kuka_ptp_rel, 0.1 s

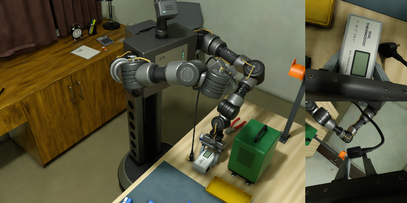R joints 122 24 -102 51 -29 96 125, 570 -115 604, -42 84 -34, -74 -9 67, 32. L joints 86 5 -117 92 -39 -8 -82, 501 -57 16, 10 -41 -91, -97 -24 0, 70. Torso joints 734. Base. Camera 1116 -876 1187, -62 47 -63, 61 79 0

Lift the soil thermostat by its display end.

R: PTP_REL {A1 -0.08, A2 0.75, A3 -1.15, A4 1.63, A5 2.06, A6 -0.11, A7 -2.68}
R: GRIP(0.3)
L: PTP_REL {A1 0.32, A2 0.04, A3 0.20, A4 0.12, A5 -0.24, A6 0.22, A7 0.18}
L: GRIP(59.8)
